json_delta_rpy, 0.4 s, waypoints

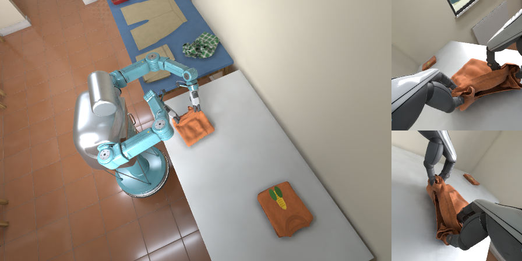R 440 44 851, 14 2 -99, 59 -80 7, 25, tips 15 27 124, 21 66 125, 4 66 125. L 577 66 882, -10 -7 -99, -19 98 -6, 0, tips 17 -43 123, 21 -58 126, 3 -54 124. Base. Camera 596 -743 2118, -3 47 -88, 98 -17 -12

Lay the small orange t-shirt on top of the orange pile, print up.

{"right": {"position": {"x": -4.5, "y": 7.5, "z": 7.5}, "rotation": {"roll": -1.1, "pitch": -0.8, "yaw": 0.9}, "grip": 0.41, "thumb": {"thumb_x": -0.2, "thumb_y": -9.6, "thumb_z": 0.0}, "index": {"index_x": 0.0, "index_y": 9.2, "index_z": 0.0}, "middle": {"middle_x": 0.0, "middle_y": 9.2, "middle_z": 0.0}}, "left": {"position": {"x": 0.1, "y": 0.1, "z": 0.2}, "thumb": {"thumb_x": 3.4, "thumb_y": -32.0, "thumb_z": -18.1}, "index": {"index_x": -1.8, "index_y": 27.5, "index_z": -13.6}, "middle": {"middle_x": 1.5, "middle_y": 9.1, "middle_z": -4.7}}, "base": {"forward": 0.0, "left": -0.1, "turn_left": 0.0}}
